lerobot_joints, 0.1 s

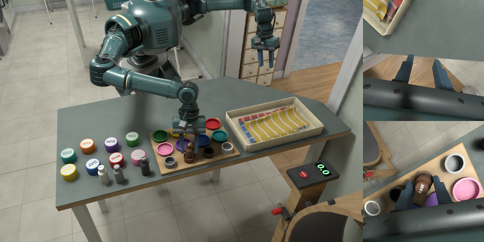R joints 100 53 -106 83 -101 79 -100, 560 -389 64, 20 -23 -95, -75 -66 0, 38. L joints 95 36 -83 91 83 -91 -38, 544 159 144, 24 -1 -97, -97 5 -25, 39. Torso joints 293. Base. Camera 1006 -916 822, -50 55 -67, 75 66 -2
{"right_j1.pos": 99.9, "right_j2.pos": 53.5, "right_j3.pos": -105.9, "right_j4.pos": 83.4, "right_j5.pos": -100.7, "right_j6.pos": 79.4, "right_j7.pos": -99.9, "right_grip.pos": 34, "left_j1.pos": 94.9, "left_j2.pos": 36.0, "left_j3.pos": -82.9, "left_j4.pos": 91.4, "left_j5.pos": 82.9, "left_j6.pos": -91.2, "left_j7.pos": -38.1, "left_grip.pos": 35, "t1.pos": 293.2, "forward.pos": 0.0, "left.pos": 0.0, "turn_left.pos": 0.0}

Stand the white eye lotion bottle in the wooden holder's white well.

{"right_j1.pos": 101.1, "right_j2.pos": 53.6, "right_j3.pos": -105.4, "right_j4.pos": 84.1, "right_j5.pos": -100.3, "right_j6.pos": 81.0, "right_j7.pos": -99.7, "right_grip.pos": 34, "left_j1.pos": 94.9, "left_j2.pos": 36.0, "left_j3.pos": -82.9, "left_j4.pos": 91.4, "left_j5.pos": 82.9, "left_j6.pos": -91.2, "left_j7.pos": -38.1, "left_grip.pos": 35, "t1.pos": 293.2, "forward.pos": 0.0, "left.pos": 0.1, "turn_left.pos": 0.0}
